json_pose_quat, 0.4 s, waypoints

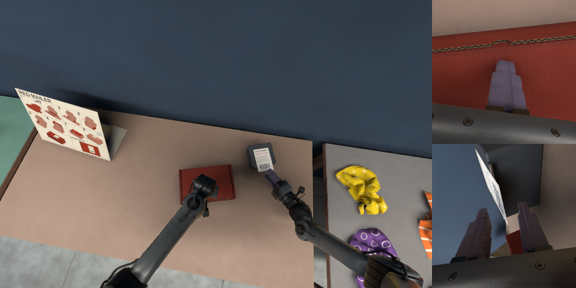R 417 -250 82, 83 47 -29, -30 -6 -95, 36. L 328 38 94, 0 0 -100, 18 98 0, 0. Base. Head 0 69. Camera 216 0 996, 36 0 -93, 0 -100 0
{"right": {"position": [0.417, -0.250, 0.082], "rotation": [0.530, -0.673, 0.437, -0.275], "gripper": 0.036}, "left": {"position": [0.328, 0.038, 0.094], "rotation": [0.002, 0.089, 0.996, -0.002], "gripper": 0.000}, "base": [0.000, 0.000, 0.000], "head": [0.001, 1.200]}

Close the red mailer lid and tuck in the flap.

{"right": {"position": [0.416, -0.250, 0.081], "rotation": [0.529, -0.672, 0.438, -0.275]}, "left": {"position": [0.326, 0.039, 0.084], "rotation": [0.004, 0.090, 0.996, 0.000]}}
